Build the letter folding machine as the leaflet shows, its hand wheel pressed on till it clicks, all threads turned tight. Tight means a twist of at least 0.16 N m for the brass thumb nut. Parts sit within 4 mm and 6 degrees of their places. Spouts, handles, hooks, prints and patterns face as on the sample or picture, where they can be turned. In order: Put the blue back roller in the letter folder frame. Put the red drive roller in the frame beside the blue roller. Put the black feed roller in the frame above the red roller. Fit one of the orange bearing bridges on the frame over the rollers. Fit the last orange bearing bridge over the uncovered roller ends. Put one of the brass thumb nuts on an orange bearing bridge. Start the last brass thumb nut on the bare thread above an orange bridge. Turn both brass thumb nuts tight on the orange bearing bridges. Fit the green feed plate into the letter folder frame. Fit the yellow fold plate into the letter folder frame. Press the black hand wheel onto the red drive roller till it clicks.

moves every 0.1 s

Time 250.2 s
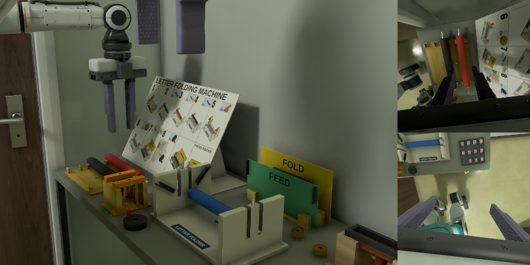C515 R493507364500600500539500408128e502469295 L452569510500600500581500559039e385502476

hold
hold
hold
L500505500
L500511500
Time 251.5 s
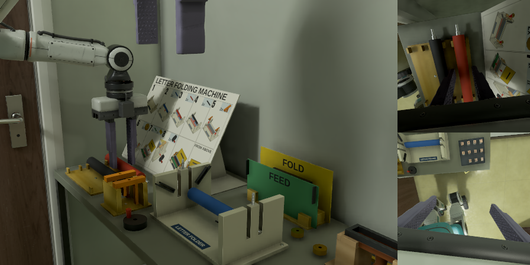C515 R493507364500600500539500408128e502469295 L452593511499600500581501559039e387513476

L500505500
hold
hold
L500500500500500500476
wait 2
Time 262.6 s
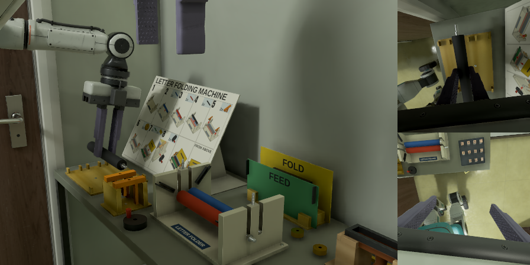C515 R493507364500600500539500408128e502470296 L442581502484598490580519558025e387508476

L518459479502500498500
L525465471502500497500
L529471467503500496500
L531477465503500495500e509484493
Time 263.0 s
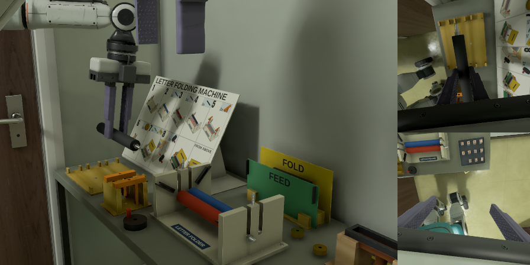C515 R493507364500600500539500408128e502470296 L454567489490599494580512558025e388499474

L533483463503500494500e512487492
L534489462503500494500e515490490
L535493461504500495500e519493487
L535495461504500495500e520495486
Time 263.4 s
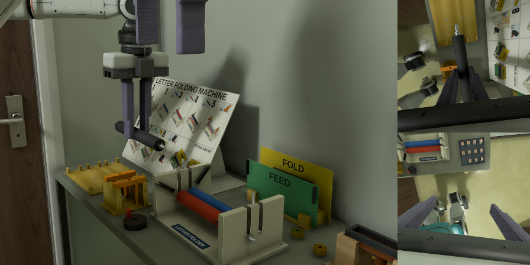C515 R493507364500600500539500408128e502470296 L469563472497600500581502559025e394494470

L535497461504500494500e520496485
L535498461503500494500e522496482
L536499461503501494500e524496479
L536500461504500494500
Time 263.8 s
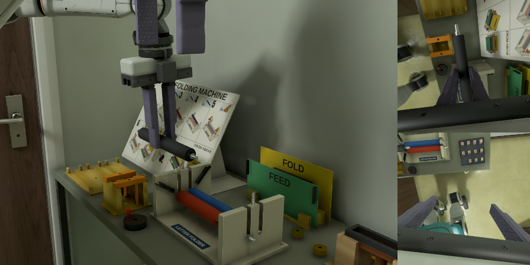C515 R493507364500600500539500408128e502470296 L483562457505600505581493558025e405493461

L535500461504500494500
L535499461504500494500
L534499462504500494500
L529506468503500495500e520503473
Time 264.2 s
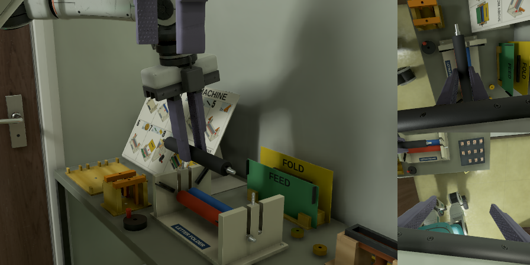C515 R493507364500600500539500408128e502470296 L498562440513598511580483558025e416494449

L522514476502501496500
L512516488
L503513496
L499507500
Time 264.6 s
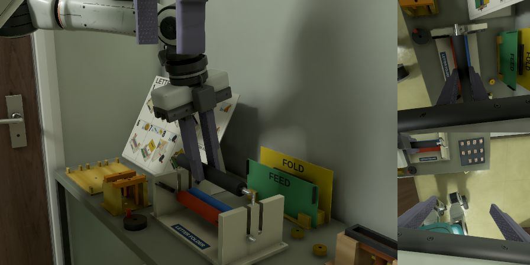C515 R493507364500600500539500408128e502470296 L504569433517598513580479557025e420497443

hold
hold
hold
L500504500
L501509500500499500500
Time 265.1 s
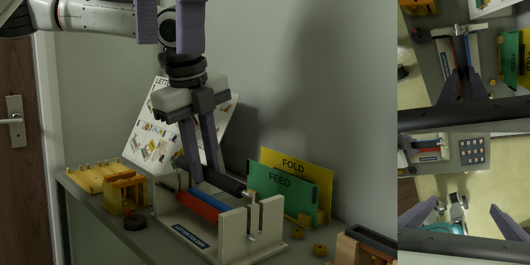C515 R493507364500600500539500408128e502470296 L504570433517598513580479557025e420498444

L501512500
L500514500
L499517500
L499518500
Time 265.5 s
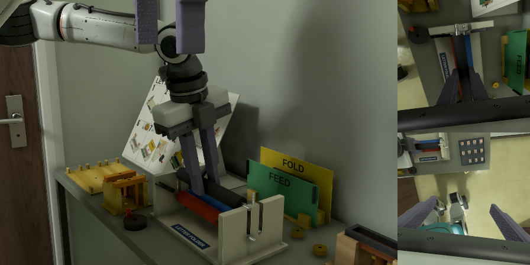C515 R493507364500600500539500408128e502470296 L504577434517598513579479557025e421501444

L500515500
L500509499
L500504499e502499498
hold
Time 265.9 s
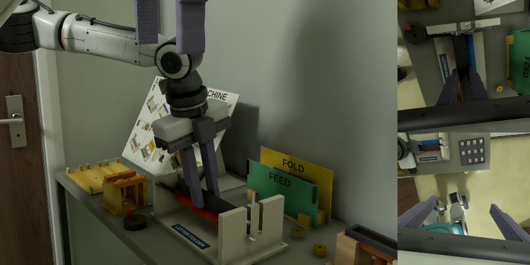C515 R493507364500600500539500408128e502470296 L504582433516598513579479557025e421503444

hold
hold
L500500500500500500510
hold
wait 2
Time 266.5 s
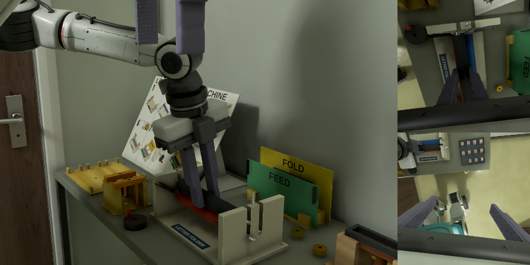C515 R493507364500600500539500408128e502470296 L504582433516598513579479557025e422503443

hold
hold
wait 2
L499494499
L497487499500500500494
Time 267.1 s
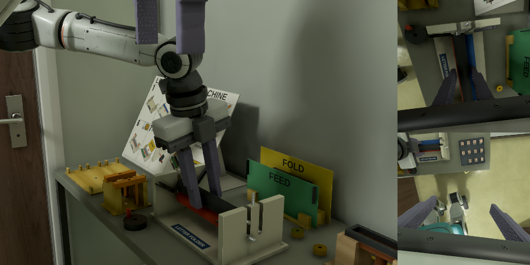C515 R493507364500600500539500408128e502470296 L504581433516598513579479557035e421503444

L494475499500498500500
L490468500499495500500
L486476505498490500500
L483490511497485501500
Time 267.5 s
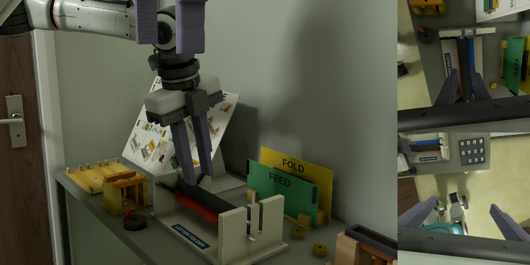C515 R493507364500600500539500408128e502470296 L500570434516598514574479564029e418496447

L482497514497482501500e489491512
L482499514497482501500
L482498513497482500500
L482499514497482500500
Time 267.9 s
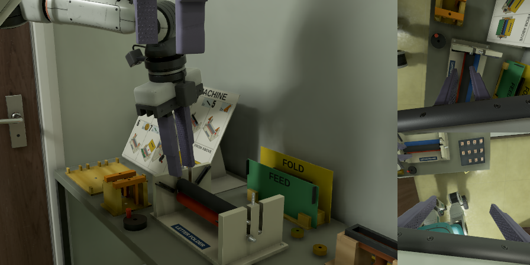C515 R493507364500600500539500408128e502470296 L492569440512598513554483583029e413493453

L483499514498482501500
L483499513498482501500
L482499513497482501500
L482499514497482501500e486495511
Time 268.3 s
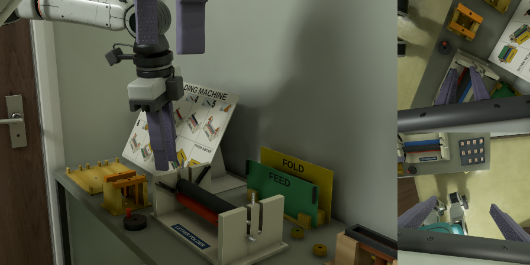C515 R493507364500600500539500408128e502470296 L484568446508599512529487595029e407492459

L483499514497482500500e487494510
L483498513497483500500
L483499514497483501500
L483499514497482501500
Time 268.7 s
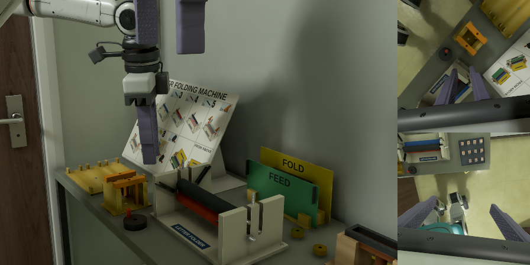C515 R493507364500600500539500408128e502470296 L477568452505599509503491600029e401490463

L482499513497482501500
L482498513498482500500
L483498513498482500500
L483499513497482501500e486497508
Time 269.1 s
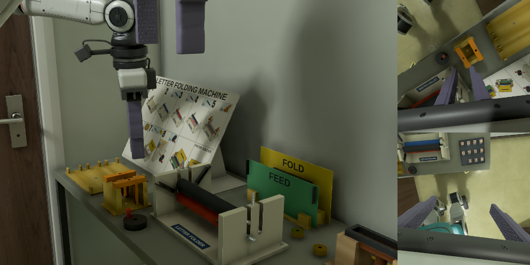C515 R493507364500600500539500408128e502470296 L469567458503600506475495597029e394489468

L483499513497483501500e485495507
L483499513497483500500
L484499512498484500500
L487499511498486501500
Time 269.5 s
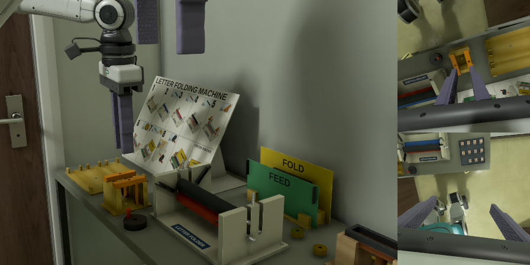C515 R493507364500600500539500408128e502470296 L462567463501600502451499587029e387488472

L491499508498490501500
L494500505499493500500
L497500502
hold
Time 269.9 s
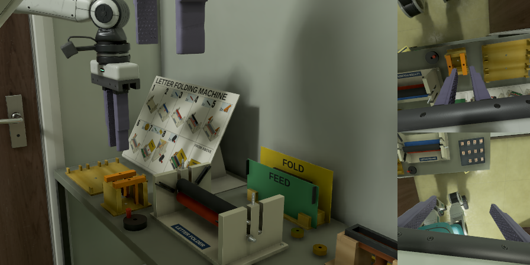C515 R493507364500600500539500408128e502470296 L459566466501600501441500581029e384488473

hold
L500505500
L500511499
L500519499500500501500
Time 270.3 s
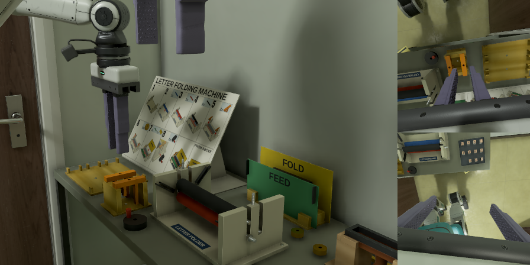C515 R493507364500600500539500408128e502470296 L459568466501600501441500581029e384489473

L501525500
L500527500e504510501
L500524500e503509501
L500518500500501500500e502508501
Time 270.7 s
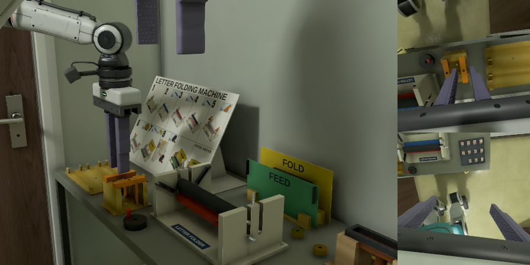C515 R493507364500600500539500408128e502470296 L459579466500600501441499581029e386494474

L500511500e501505501
L500505500
hold
hold
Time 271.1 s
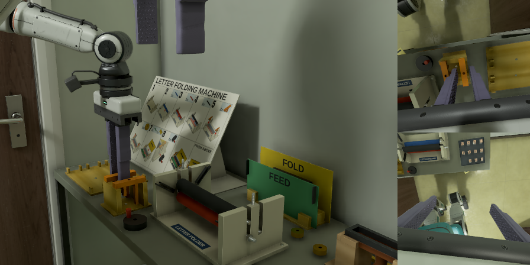C515 R493507364500600500539500408128e502470296 L459582466500600501442499581029e387495474

hold
L500500500500500500478
hold
hold
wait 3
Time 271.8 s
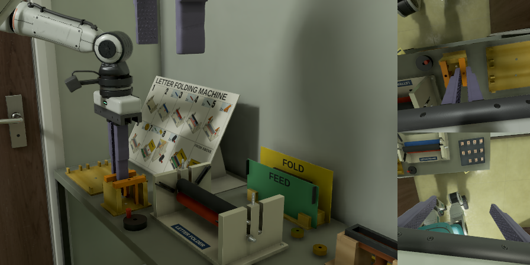C515 R493507364500600500539500408128e502470296 L459583466500600501442499581012e387495474

L500497500
L500491500
L500480500
L500467500
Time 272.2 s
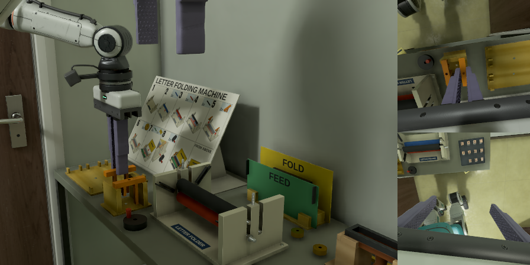C515 R493507364500600500539500408128e502470296 L459580466500600501442499581012e386494474

L507460498e502481493
L518459494e514482487
L531465489e527489481
L541475487e538496475
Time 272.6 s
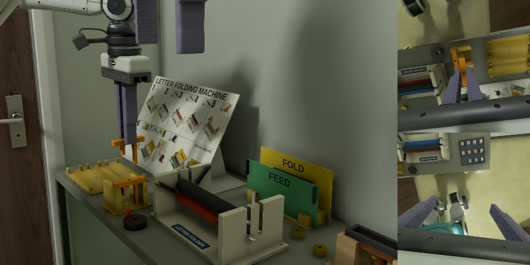C515 R493507364500600500539500408128e502470296 L464563464500600500442500581012e392487469

L546482485e544501469
L548484484e546505462
L544490485500499499500e544509460
L537500489
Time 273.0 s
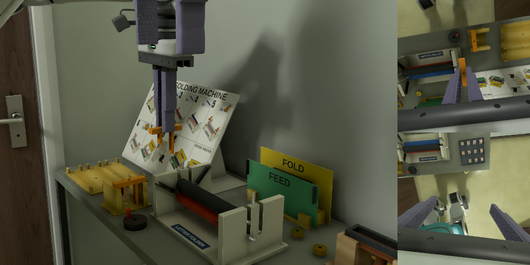C515 R493507364500600500539500408128e502470296 L486554456499600500442500581012e412489452

L525509494
L511513498
L503511501
L500505501500500500500
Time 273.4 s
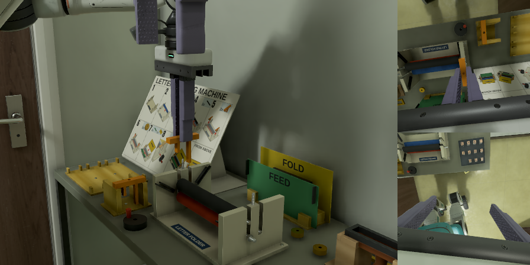C515 R493507364500600500539500408128e502470296 L493559454500600500441500581012e418494446

hold
hold
hold
L500504501
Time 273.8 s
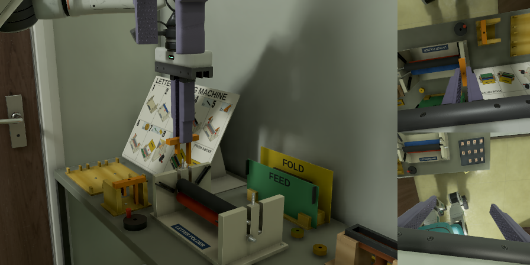C515 R493507364500600500539500408128e502470296 L493559454499600500442500581012e418495446

L500510501
L500517501
L500520500
L500522500
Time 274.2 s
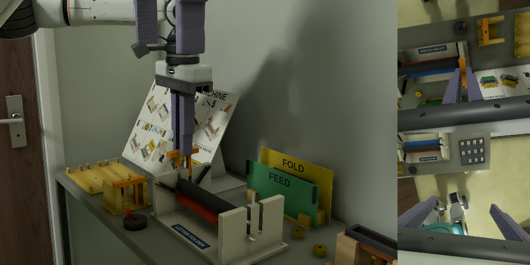C515 R493507364500600500539500408128e502470296 L493566455499600500441500581012e418498447

L500521500
L500516500
L500511500
hold
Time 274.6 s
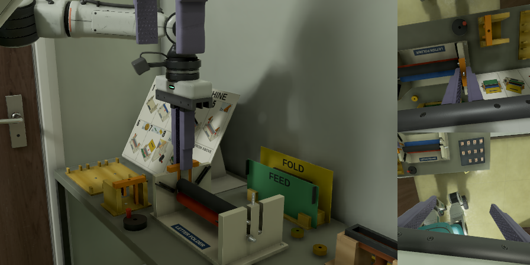C515 R493507364500600500539500408128e502470296 L493573455499600500441500581012e418501448

L500502500
hold
hold
L500501500499500500512
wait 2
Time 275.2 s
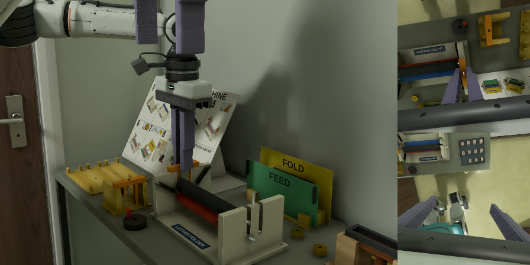C515 R493507364500600500539500408128e502470296 L493573455500600500441500581023e418501449

hold
hold
hold
R498503506500500500460 L500494500
R496508513500499500460 L499486501
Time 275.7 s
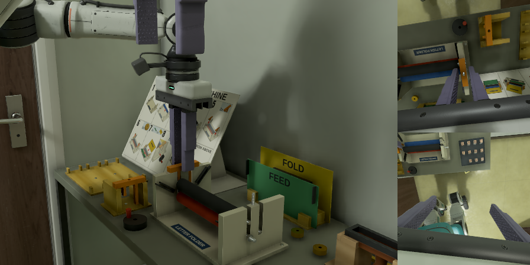C515 R492508365500600500539500408128e502469296 L493572455500600499441500581024e418501448

R493515524500498500460 L496476506e496484501
R490522534500498500460 L490469514
R487526541500497500460 L482471526
R486528545500497500460e501487537 L475477535
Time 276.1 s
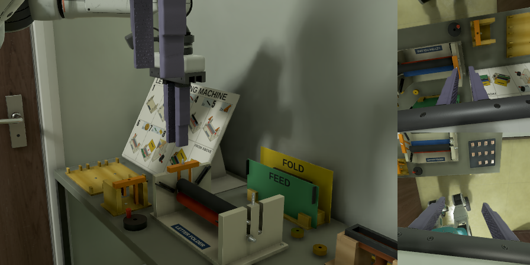C515 R488517378500600499542499409086e504465307 L488561461500600500441500581024e414494452

R486529547501497500460e499488541 L471480539
R487529547501497500464e499493543 L471481540
R487529546501497500500e498497545 L471481540
R486529546501497501500e497499546 L471482540
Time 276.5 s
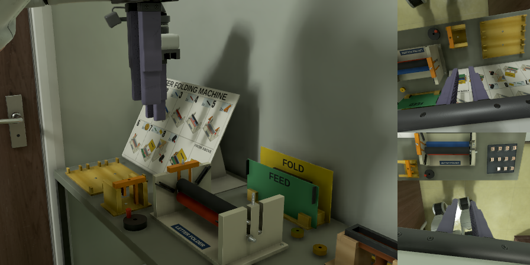C515 R482530399501600499546499411028e503462327 L476552478500600499441501581024e402489462

R486529546501497500500e495502547 L471481540501500500500
R487529546501497500500e493506548 L471482539
R487529547501497500500e491509547 L473483536
R487529547502497500500e489512547 L477485532
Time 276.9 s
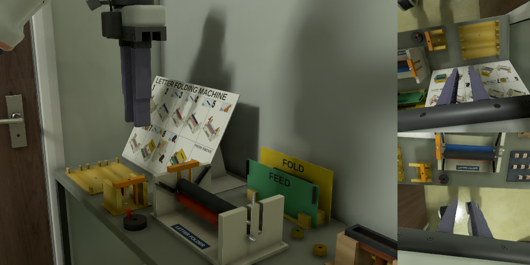C515 R476542419500600499550499414028e499464349 L463544495500600500442500581024e394486467

R487529547502496500500e488515546 L483489524
R487529546501496500500e485518545 L490493515
R487529546501497500500 L496497507
R487528546501497500500
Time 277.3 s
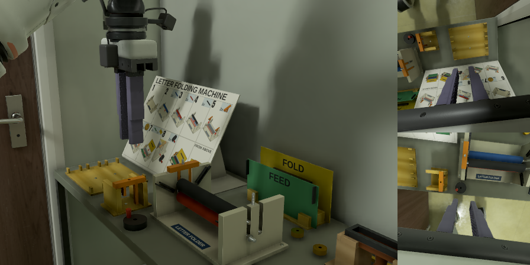C515 R470555439500600499555499416028e493472369 L458541503500600500441500581024e393486468

R488526544501497500500
R489524539502498499500
R492517529502498499500
R496510518
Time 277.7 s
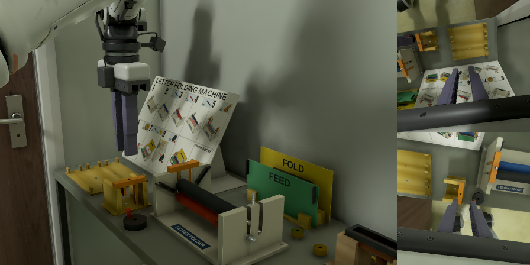C515 R465566455500600500558500419028e484483384 L458541503500600500441500581024e393486468

R499504509
hold
hold
R501500500
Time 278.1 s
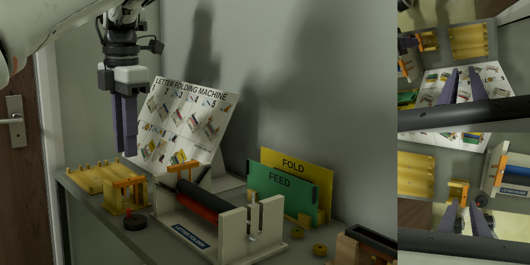C515 R464567457500600500558500419028e483485386 L458541503500600500441500581024e393486468

hold
hold
L499500500
hold
R501500501
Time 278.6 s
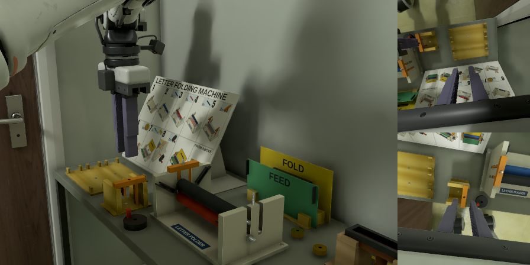C515 R464567457501600501558500419028e483485385 L458541503500600500442500581024e392486468

hold
R500500500
hold
R500502500
R500507500
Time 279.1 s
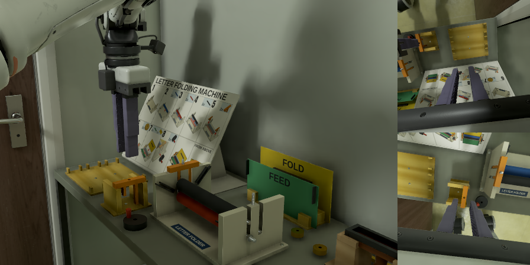C515 R465567457501600501558500419028e483485386 L458541503500600500441500581024e392486468

R500515499
R500523499
R501527499
R501526500e499510505
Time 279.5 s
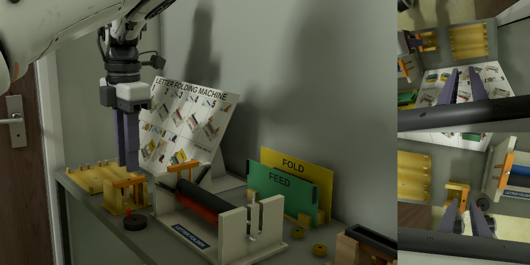C515 R465574457500600501558500419028e484489387 L458541503500600500441500581024e392486468

R500521500
R500514500 L500500500
R500508500
hold
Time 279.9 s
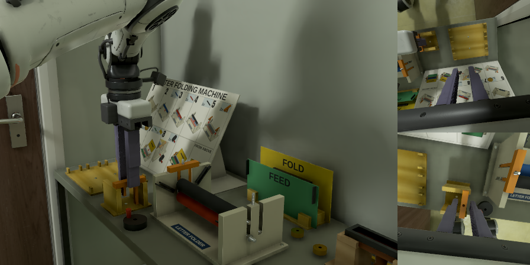C515 R465583457500600501558500419028e484492388 L458541503500600500441500581024e392486468

hold
R500500500
hold
R500500500499500500478
hold
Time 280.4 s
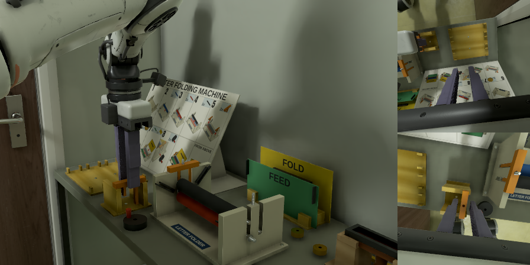C515 R465583457501600500558500419028e483492388 L458541503500600500441500581024e392486468

hold
hold
hold
hold
R500497500
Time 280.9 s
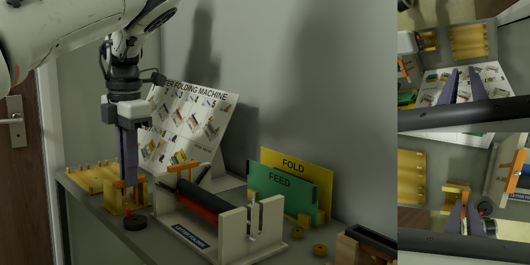C515 R465583457501600500558499419012e483492388 L458541503500600500441500581024e392486468

R500490500
R501478500
R501465500
R505457496
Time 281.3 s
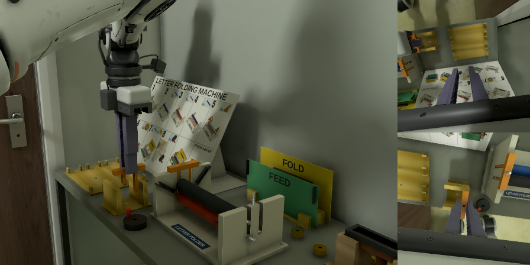C515 R465574457501600500558500419012e483488387 L458541503500600500441500581024e392486468

R514454490
R524459481
R532468474e521478470
R538478470e524483467
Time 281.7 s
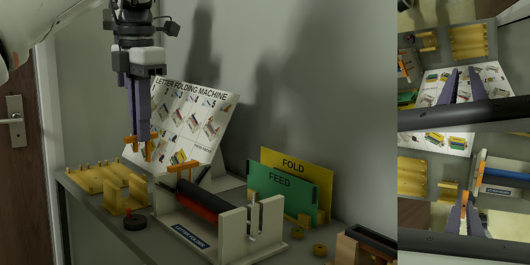C515 R475556450501600500559500419012e490478376 L458541503500600500441500581024e392486468

R541486468e525489466
R543493467e525494465
R543496467e524498465
R543498467e522501465
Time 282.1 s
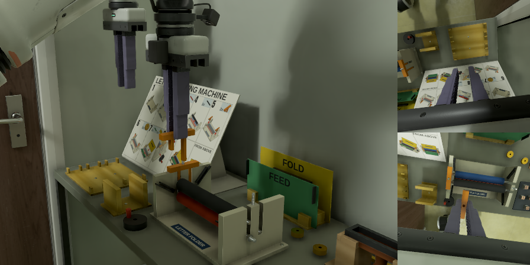C515 R491552437500600500558500419012e501475361 L458541503500600500441500581024e392486468

R543500466e519502466
R543500466e517503466
R543500466e515504467
R539504469e513506472
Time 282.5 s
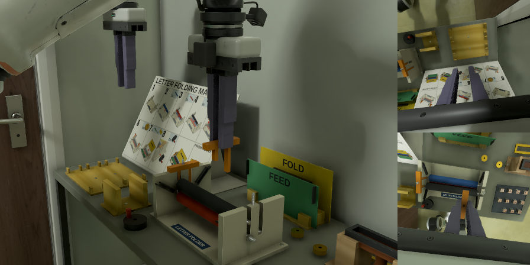C515 R512552420500600500558500419012e509476345 L458541503500600500441500581024e392486468

R533512475e511509478
R522517483e508509487
R509517493e504507495
R502512499500500500500e502504500
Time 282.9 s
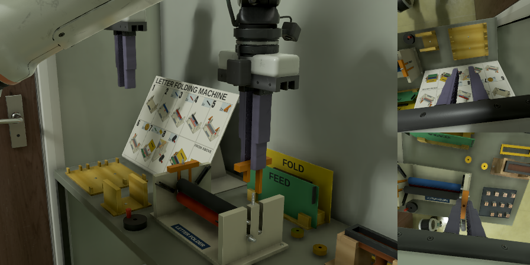C515 R522558412500600500558500419012e513480339 L458541503500600500441500581024e392486468

hold
hold
hold
R500502500
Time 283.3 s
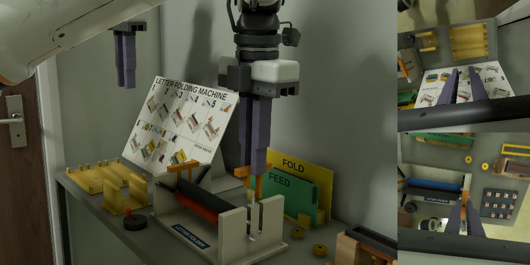C515 R522559413500600500558500419012e513480339 L458541503500600500442500581024e392486468

R500503500
R500504500
R501504500
hold
